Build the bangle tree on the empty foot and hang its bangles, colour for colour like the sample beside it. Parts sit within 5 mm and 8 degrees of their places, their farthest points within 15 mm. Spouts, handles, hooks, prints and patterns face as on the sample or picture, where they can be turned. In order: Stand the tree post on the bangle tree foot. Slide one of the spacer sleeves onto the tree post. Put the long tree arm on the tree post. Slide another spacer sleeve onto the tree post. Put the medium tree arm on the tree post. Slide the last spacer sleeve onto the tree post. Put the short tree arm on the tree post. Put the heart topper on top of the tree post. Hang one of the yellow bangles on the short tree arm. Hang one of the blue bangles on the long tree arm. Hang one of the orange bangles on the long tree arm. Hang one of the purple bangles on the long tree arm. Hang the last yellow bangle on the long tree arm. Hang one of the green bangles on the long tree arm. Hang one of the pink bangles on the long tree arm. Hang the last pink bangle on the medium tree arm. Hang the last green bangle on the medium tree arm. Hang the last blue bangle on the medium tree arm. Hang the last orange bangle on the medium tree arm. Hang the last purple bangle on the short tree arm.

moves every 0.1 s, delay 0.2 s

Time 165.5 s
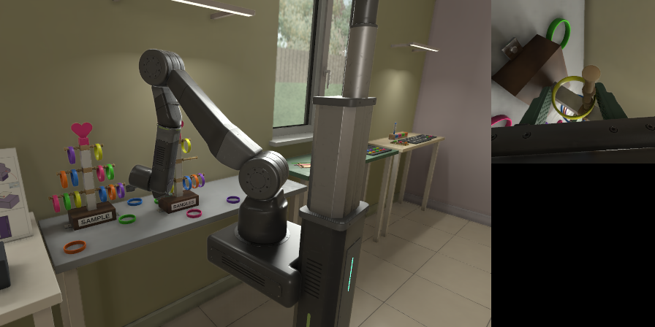C516 R422608534510547588461421546060e438493476

R500499500500500500517
hold
hold
hold
hold
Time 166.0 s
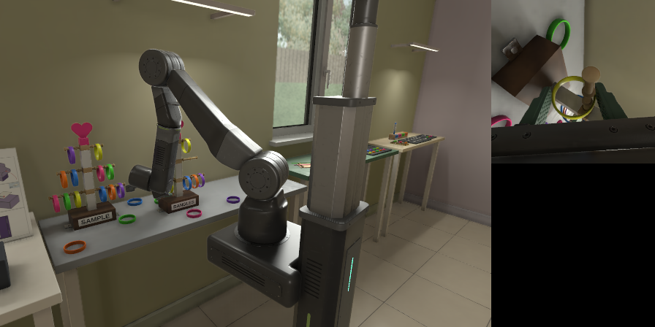C516 R421608534510547588461421547060e438493476

hold
R501499499
R500496494500499499500
R497492487500498498500
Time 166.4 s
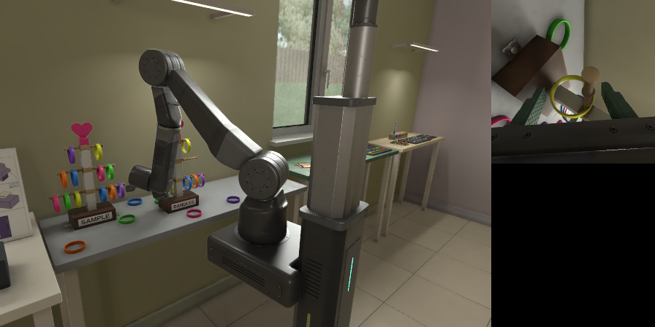C516 R421608534510547588461421547077e438493476

R490489483500494496500
R482489484499490492500
R479491488498487489500
R480494490498485489500
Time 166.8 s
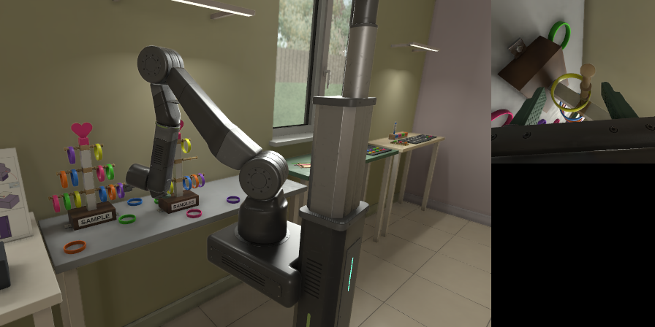C516 R419605529508546588456422545077e438491472

R484498490498485489500
R487501489498485488500
R488504488498485488500
R490505488498485488500
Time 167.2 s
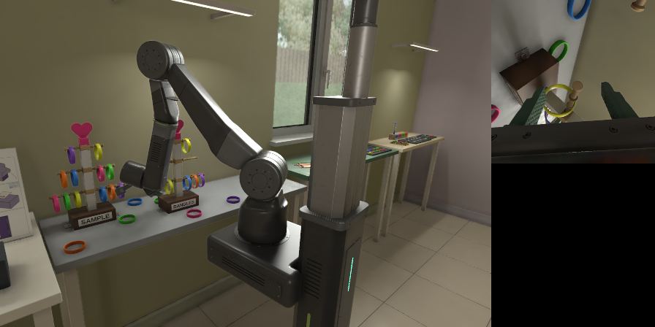C516 R411603525498548588436432536077e439489468

R491507487497485488500
R492507487497485488500
R493508486498486488500
R493508486498486488500
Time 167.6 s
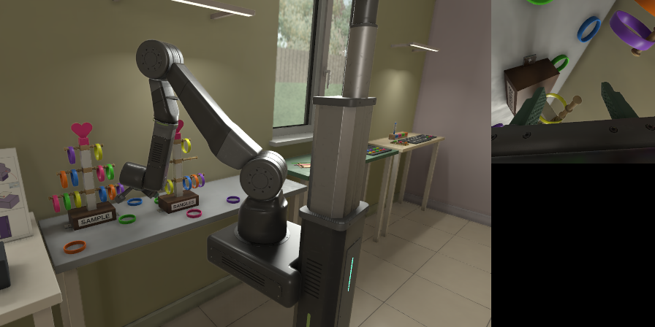C516 R406605519488552584418446521077e439488467

R492509486497485488500
R492509487497485488500
R491509488497485489500
R490509488497485489500
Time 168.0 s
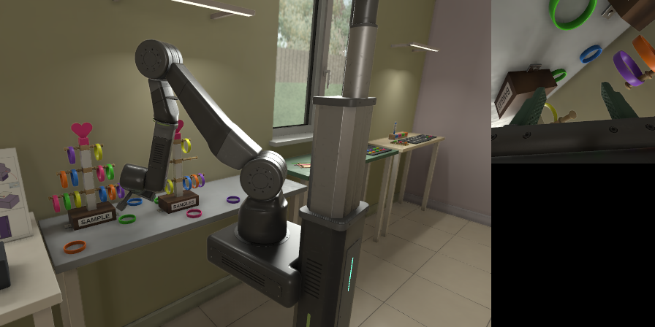C516 R402609513480558579407463504077e439488466

R490510489498485488500
R490510489498485488500
R489510489497485489500
R489509490497486489500
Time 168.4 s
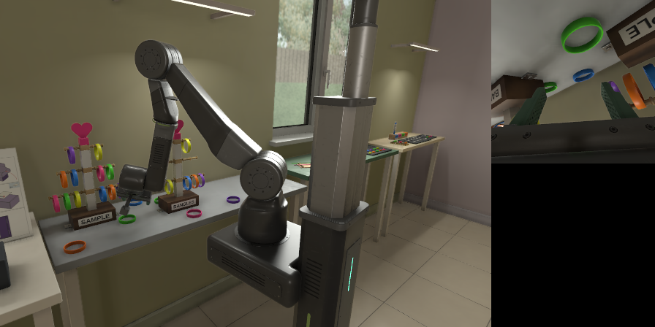C516 R398614508474564572403480484077e438489466

R491509491498487490500
R492508492498489491500
R495505495498492494500
R497503497499494496500
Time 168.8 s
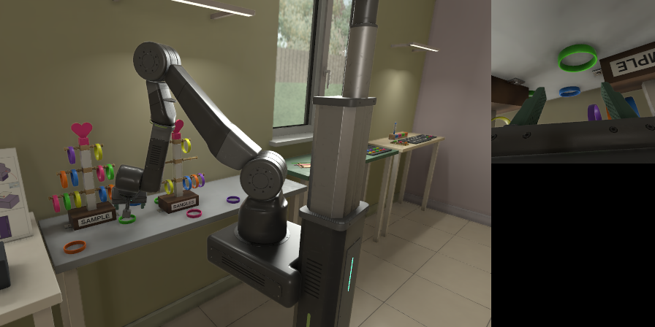C516 R393618504471571564407495464077e437490466

R499501498
hold
hold
hold
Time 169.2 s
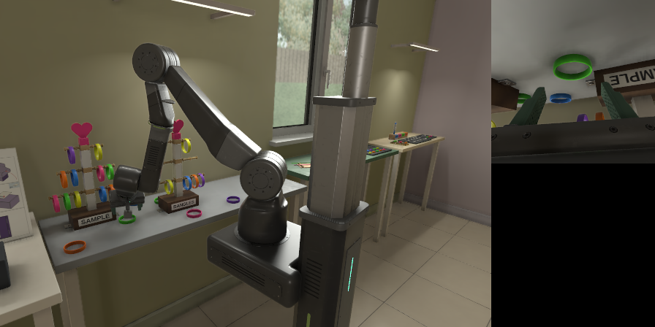C516 R391620502471574560410501456077e437490466

R500506502
R499512504
R499517506
R499517506499499501500
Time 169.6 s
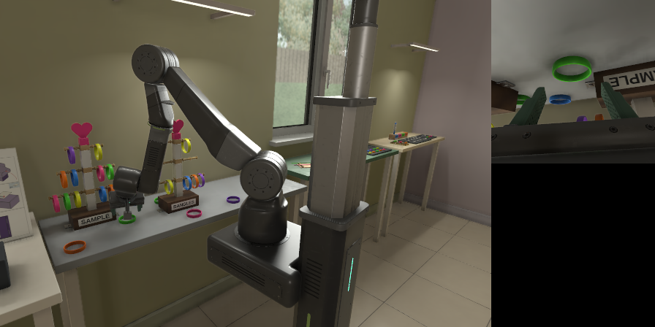C516 R391622503471574560410501456077e436491467

R499514505
R499509504
R500504501
hold
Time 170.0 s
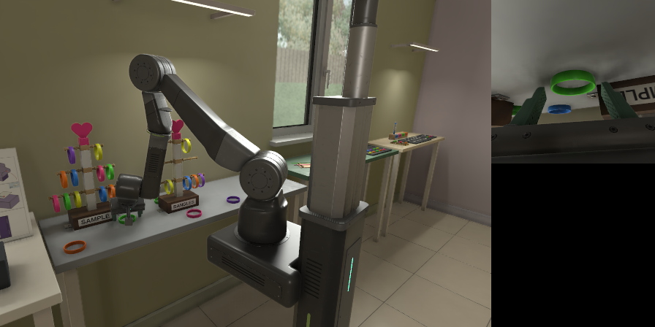C516 R390629505470575559411500455077e432497471

hold
hold
R501499500500500500495
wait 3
R501499500500500500495
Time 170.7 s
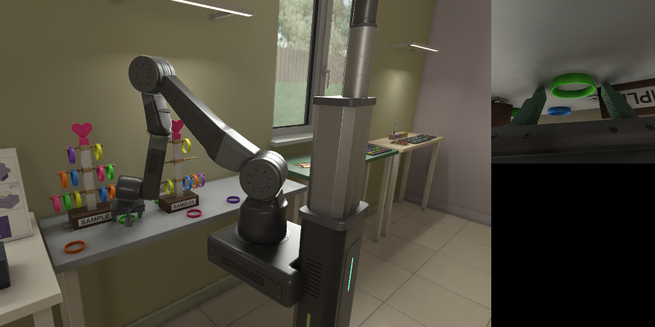C516 R390629505470575559411500455077e432498472

hold
R501499500500500500495
hold
R501499500500500500495
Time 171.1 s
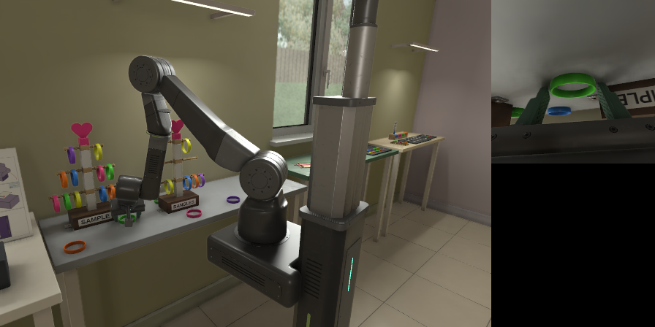C516 R390629505470575559411500455067e432498472

hold
R501498500
R501491500
R502483500501500499495
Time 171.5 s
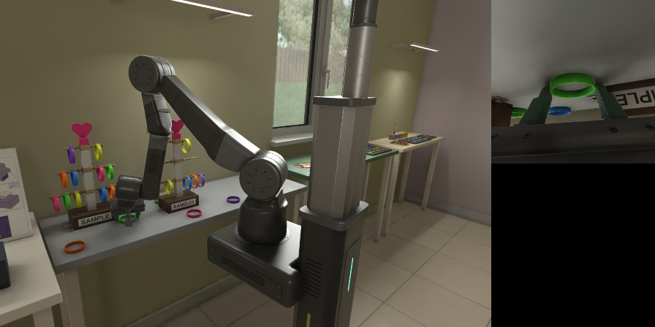C516 R390629505470575559411500455060e432498471

R506479500503497493500
R510481499505495488500
R511486500506494484500
R510491502506493483500
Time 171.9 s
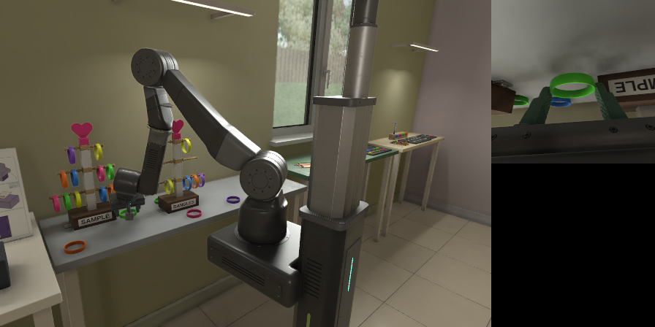C516 R391623505473575561412507452060e435493469

R509494503506493483500
R507494503507493483500
R505493503507493483500
R505493504506493483500
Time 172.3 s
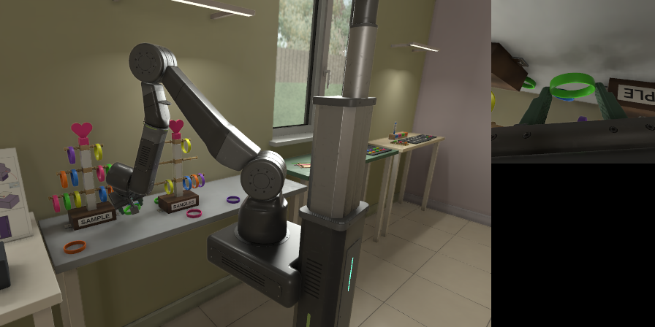C516 R395619506485574565422532446060e436491463

R505493504506493483500
R504492504506493483500
R503492504506493483500
R503491505506494483500
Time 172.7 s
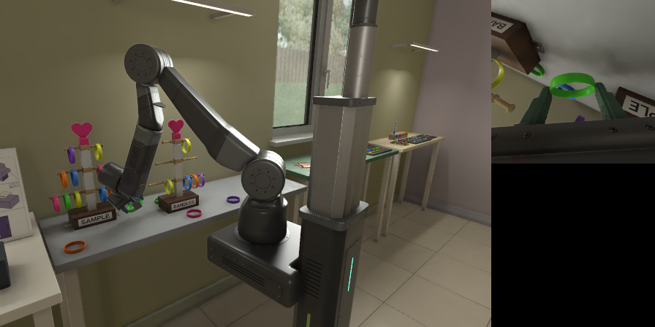C516 R396616508496570571439555442060e434492459

R503491504506494483500
R503491504506493483500
R503491504506493483500
R503491504506494483500
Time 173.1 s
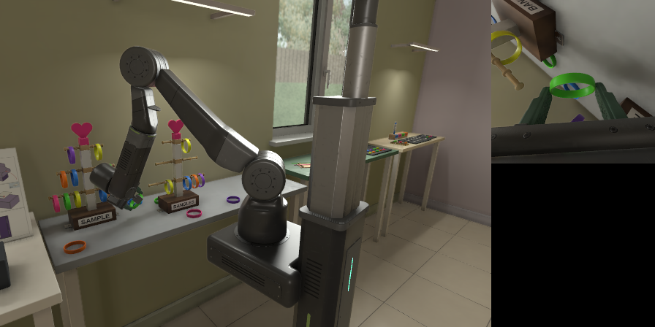C516 R397613510506563577461573443060e432494456

R503491504506494483500
R502490505506494483500
R503490505506494483500
R504491505506494482500
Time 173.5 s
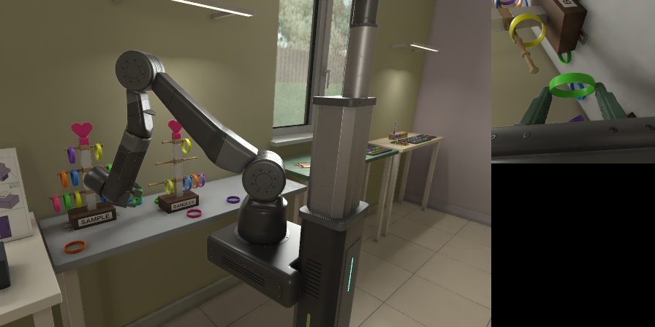C516 R398609512513553583487584448060e430496454

R505491506505494482500
R506492507505494483500
R507494508505495486500
R508495507504496488500
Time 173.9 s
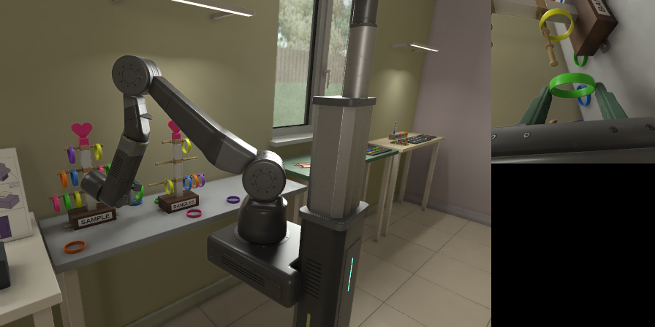C516 R399606514518542589514588455060e427499454

R506496505503497491500
R505497503502498494500
hold
R502499501
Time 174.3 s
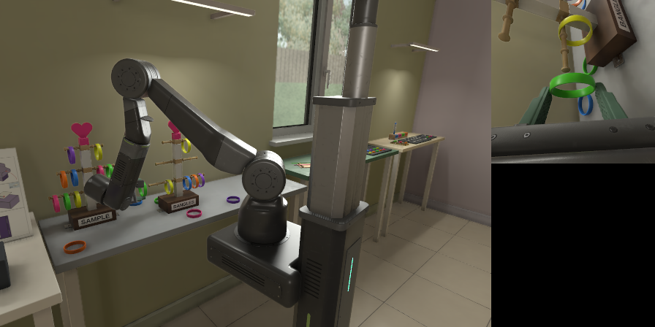C516 R401604516519534592531587461060e426501455

hold
hold
R507500505
R515501511
R523502519
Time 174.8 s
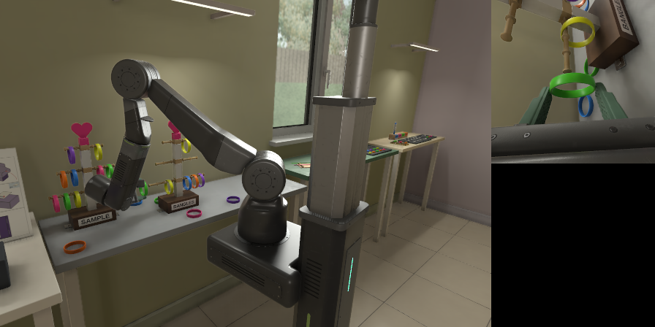C516 R402604517519533592532587462060e426501456

R527502523500500500500
R526503521
R521504517
R513506510
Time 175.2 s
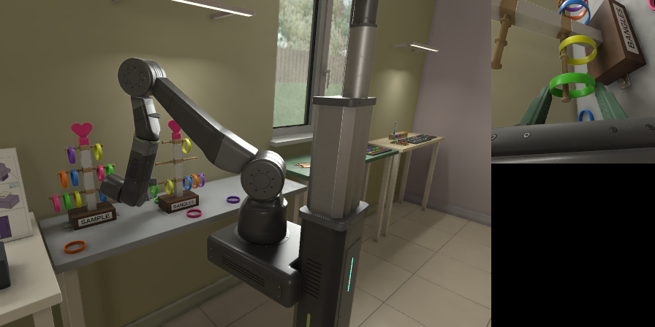C516 R411605525519533592532587462060e428500462

R506507504
R503504501
hold
hold
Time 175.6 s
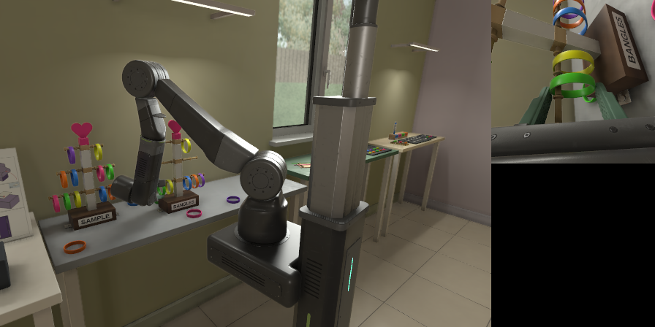C516 R415608529519533592532587462060e428501468

hold
R501500500500500500516
hold
R501499500
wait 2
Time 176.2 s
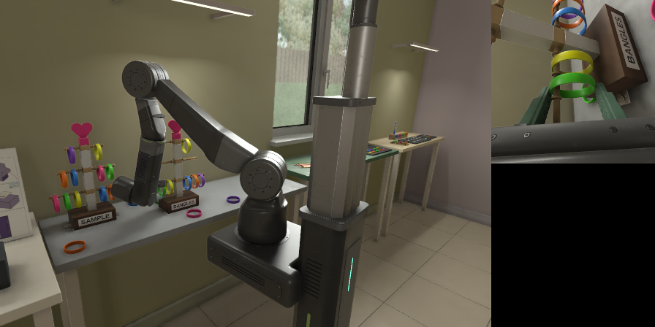C516 R415608529519533592532587462064e428502468

hold
R501498495
R500495487500501501500
R503491482500503505500
R509489482499506511500
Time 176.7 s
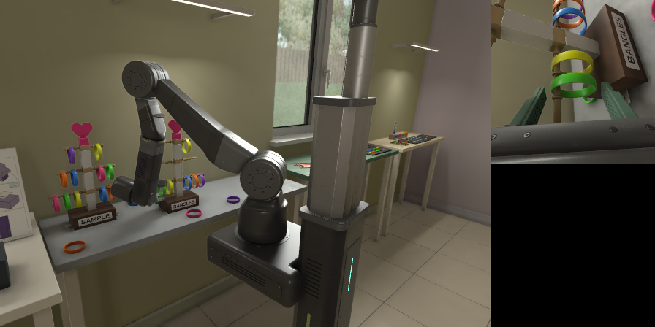C516 R415608528519533592533587462076e428501468

R515491486497509515500
R517495490497510517500
R518499494497510517500
R518502496497510516500
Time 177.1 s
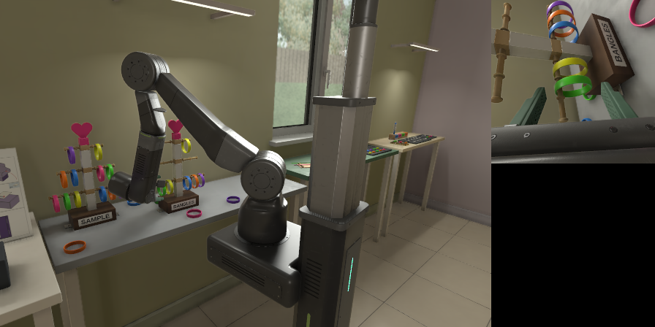C516 R418604521522538590517589458076e431495461

R517504498497510516500
R516506498497510517500
R516507499497510517500
R516508499497510516500
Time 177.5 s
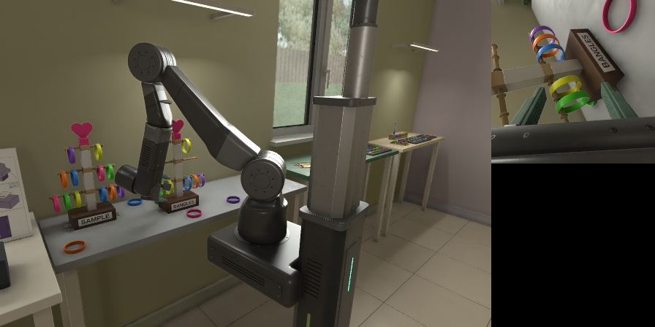C516 R425605520524548585489588454076e436490462

R516508499497510516500
R515507499497510517500
R515507499496510517500
R514508500496510516500
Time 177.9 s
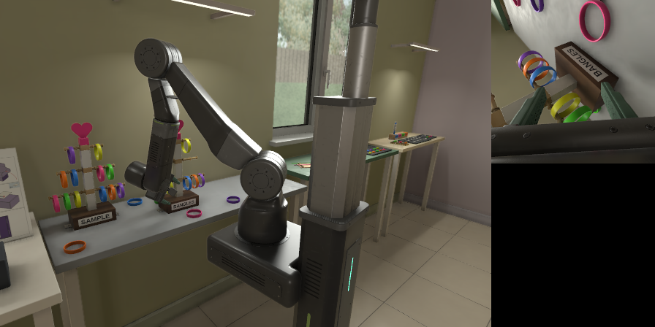C516 R432609519523557579461580453076e440487465

R514508500497510516500
R513508499497510516500
R513507499496510516500
R513507500496511516500
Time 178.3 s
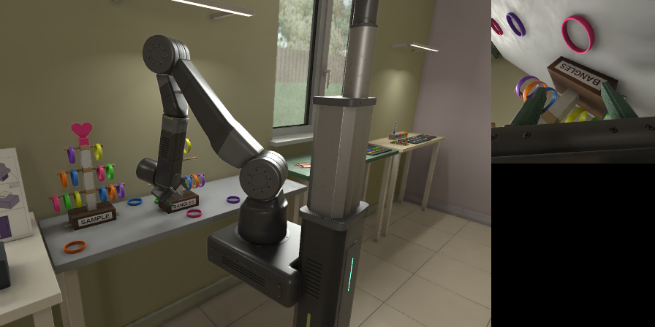C516 R437612519519566572437565457076e444485469

R513507500496511516500
R512507499497510516500
R512506499497510516500
R512506499496511516500
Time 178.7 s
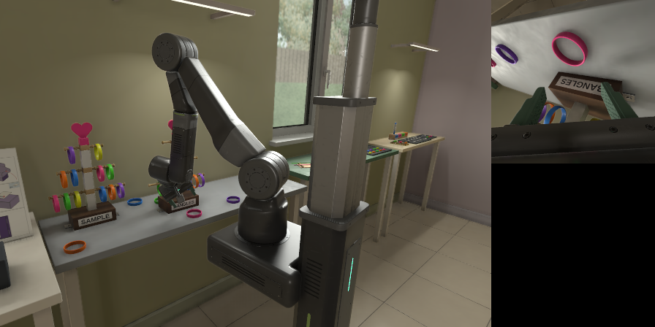C516 R442615519514574565418545466076e449482476

R511505499495511516500
R511505499496511516500
R510504499496511515500
R509504499497509512500
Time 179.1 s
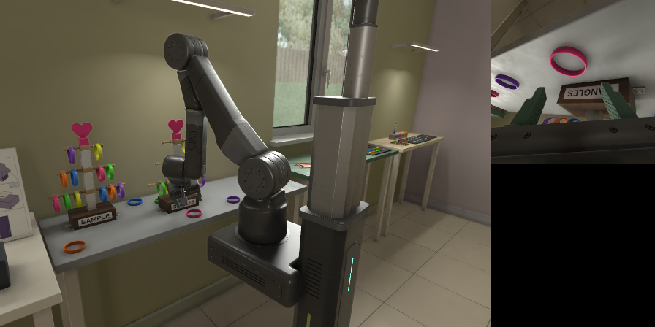C516 R447618519505580559405523478076e455481484

R507503500497507510500
R504502500498505507500
R502500500499503504500
R501500499
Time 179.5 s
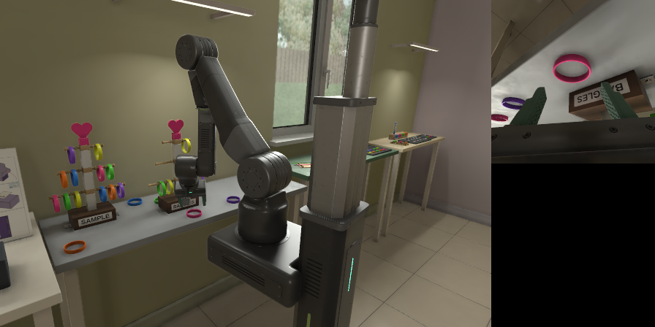C516 R451620518498583555401504490076e462481492

hold
hold
hold
hold
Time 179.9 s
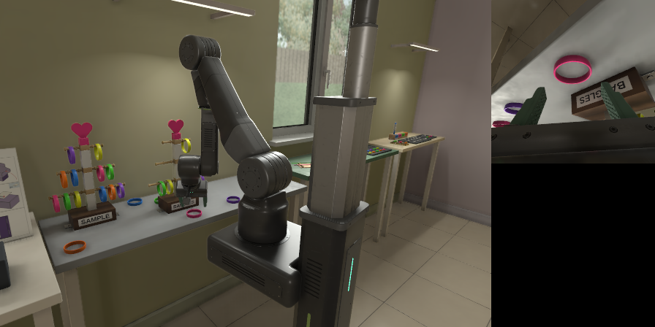C516 R451620519496584554400500493076e463481494

hold
R500499499
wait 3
R500506501
R500513503
R500518505
R500519505
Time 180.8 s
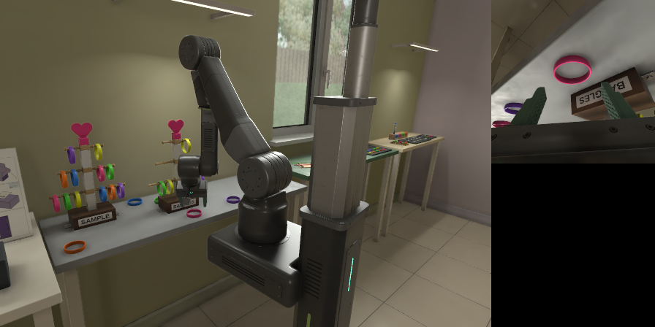C516 R451621519496584554400500493076e462482494

R500515503500499500500
R500510502
hold
hold
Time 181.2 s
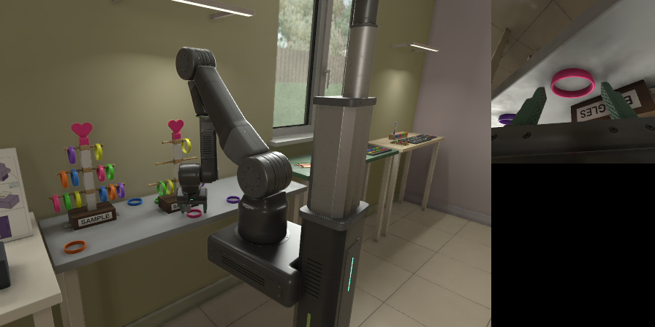C516 R451629521496584554400500493076e458489501

hold
hold
R501500500500500500495
hold
hold
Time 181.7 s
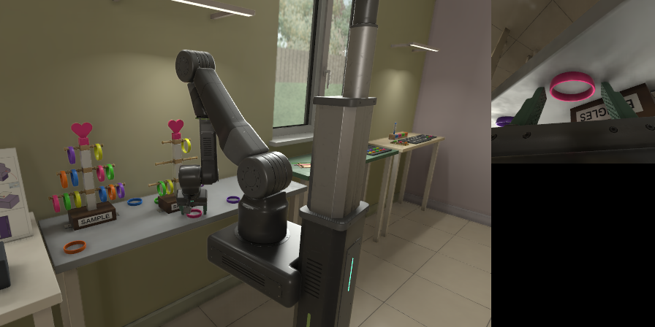C516 R451630521496584554400500492076e458490503

R500499499
R500499499500500500495
hold
R501499500500500500495
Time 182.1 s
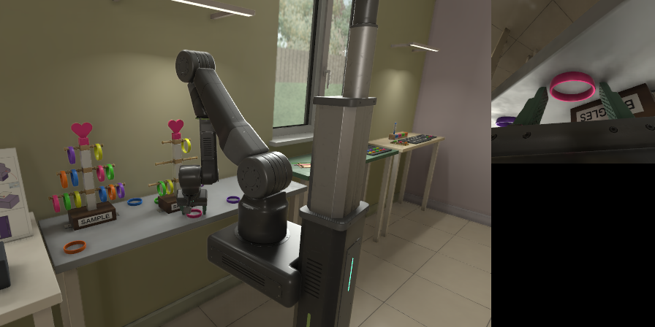C516 R451630521496584554400500492067e458491503

hold
R500500499500500500495
R500500499
R500498499
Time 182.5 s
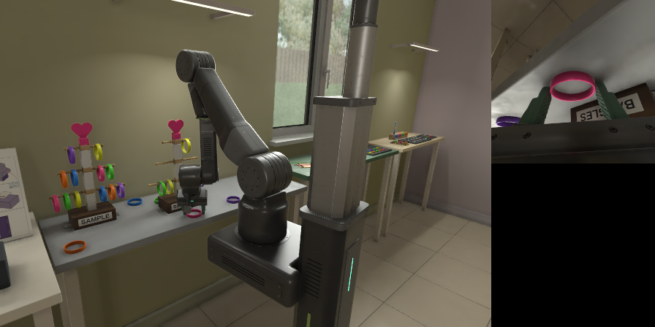C516 R451630521496584554400501492060e458490503

R501492500
R499484499501500499495
R495479496504498495500
R489479492507496489500
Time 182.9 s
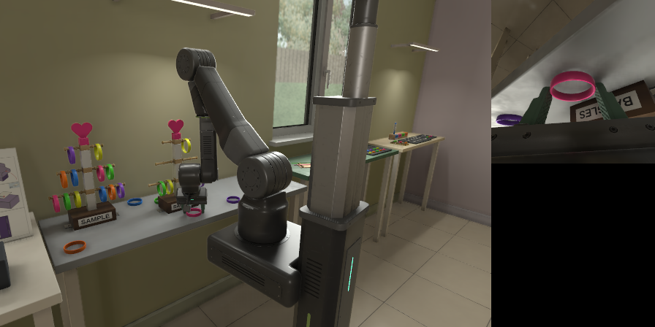C516 R451628521496584554400501492060e458489501

R485484490508495486500
R484489489509495484500
R483492490509495484500
R483492489509495484500
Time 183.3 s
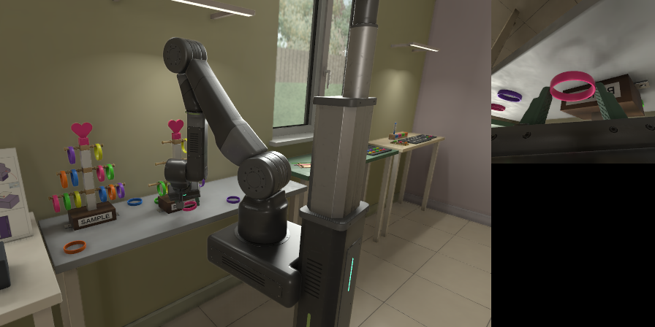C516 R446620518506578562402517487060e453484486

R483491489509496484500
R483491489509496484500
R481492491509496484500
R480492492508496484500
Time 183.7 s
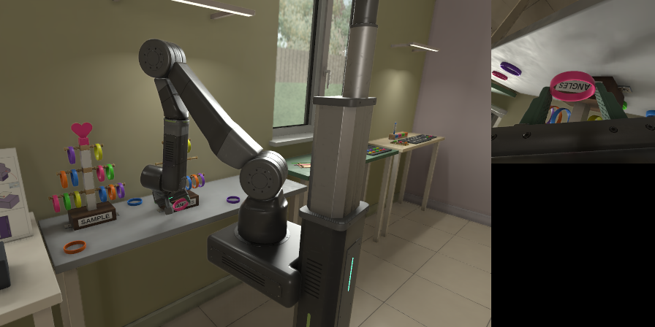C516 R438617513518566572410541484060e440487469

R479492492508496484500
R478492493508495484500
R477493494508495484500
R477493495508496484500
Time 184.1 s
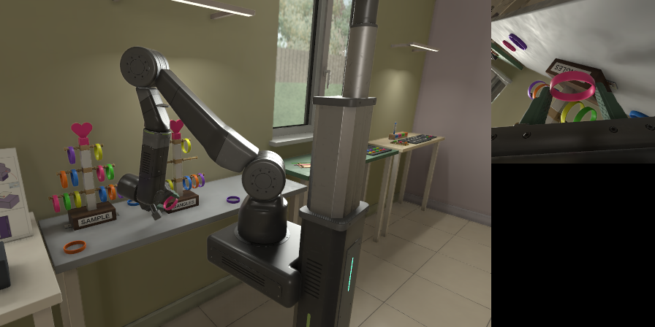C516 R429613510527551581424563486060e432494456

R477493496508496484500
R476492497508496484500
R476492497508496484500
R477492499508496484500
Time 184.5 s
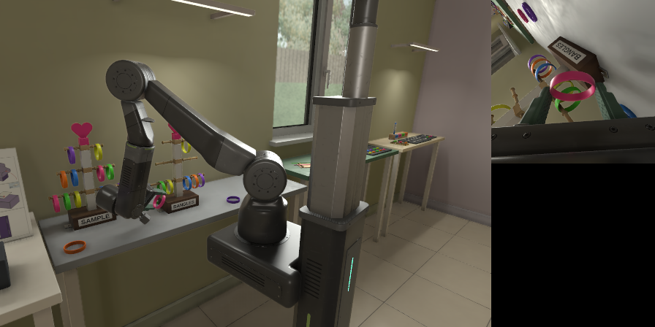C516 R419611508532534588442581490060e425502450

R478492502508496484500
R479491506508496484500
R482491511508496484500
R485491515508496484500
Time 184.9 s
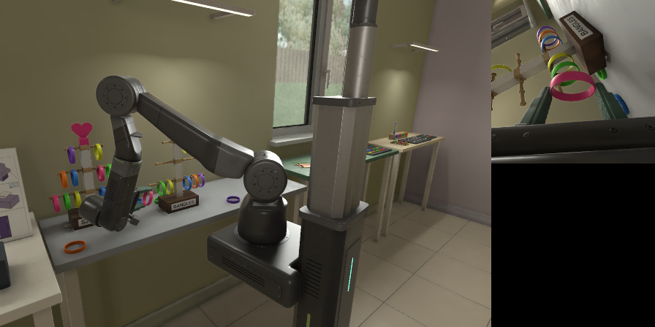C516 R408607507533515593464593498060e419512447

R490492518507497486500
R495494518506498489500
R499496514504498492500
R500497509502499494500
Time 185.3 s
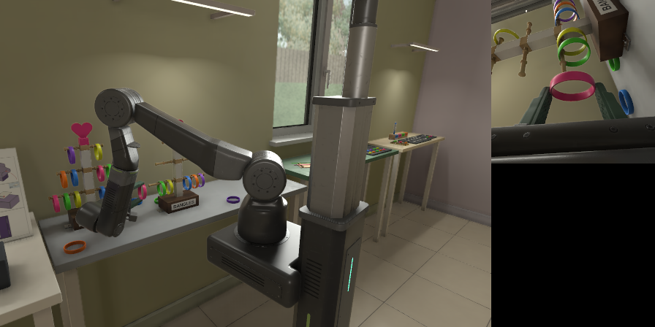C516 R402604514531498595485599507060e415520452

R501498504
hold
hold
hold
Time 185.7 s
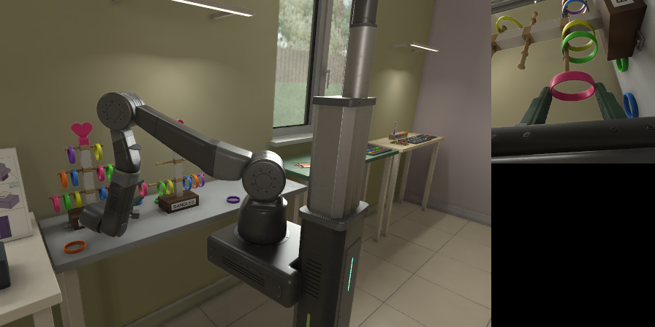C516 R401603517529493595492599510060e415522456

hold
hold
R502499501
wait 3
R508499505
R514500511
